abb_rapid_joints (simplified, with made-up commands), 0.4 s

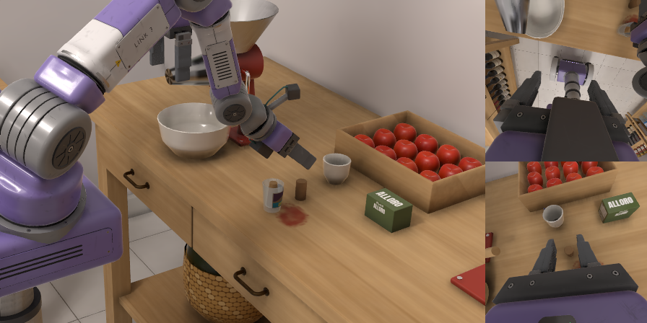R joints -26 58 -18 106 -142 30 -24, 599 -59 101, 74 -5 -67, -6 -100 0, 41. L joints -14 19 -1 112 -23 56 27, 408 135 262, 0 0 -100, 0 -100 0, 94. Torso joints 307. Camera -315 -1191 819, 50 74 -45, 83 -55 3
T_ROB_R: MoveAbsJ [-26.3,58.1,-17.5,105.8,-142.0,29.5,-24.0], v10, fine, tool0;
T_ROB_R: g_MoveTo 40.9;
T_ROB_L: MoveAbsJ [-14.3,18.9,-1.4,111.6,-23.1,56.4,26.9], v10, fine, tool0;
T_ROB_L: g_MoveTo 94.0;
Set_torso [307.1];

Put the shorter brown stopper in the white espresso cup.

T_ROB_R: MoveAbsJ [-23.8,63.6,-16.8,101.9,-145.2,31.0,-20.8], v100, fine, tool0;
T_ROB_L: MoveAbsJ [-14.3,18.9,-1.4,111.5,-23.1,56.5,27.0], v10, fine, tool0;
